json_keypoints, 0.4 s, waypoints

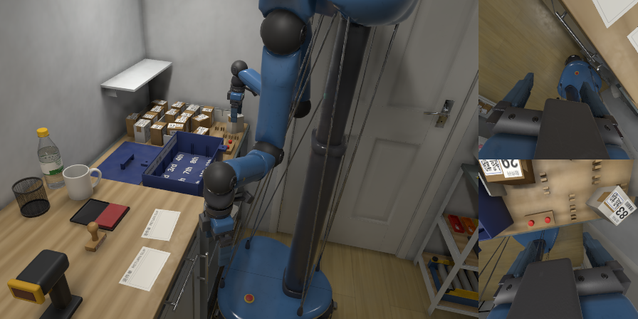R 288 -311 969, 0 0 -100, 0 -100 0, 94. L 158 509 969, 0 0 -100, 56 -83 0, 94. Base. Camera 11 1117 1639, 14 -83 -53, -98 -21 6
{"right": {"points": [287.8, -311.0, 1088.7, 288.2, -254.1, 968.6, 288.2, -368.1, 968.8]}, "left": {"points": [158.5, 508.8, 1089.2, 190.5, 461.7, 969.2, 126.2, 555.8, 969.2]}, "base": [0.0, 0.0, 0.000]}

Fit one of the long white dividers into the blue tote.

{"right": {"points": [327.3, -351.8, 1085.5, 327.5, -315.1, 965.4, 327.5, -389.1, 965.6]}, "left": {"points": [160.3, 510.0, 1088.3, 192.2, 462.8, 968.3, 127.9, 556.9, 968.3]}, "base": [0.5, 0.5, 0.000]}
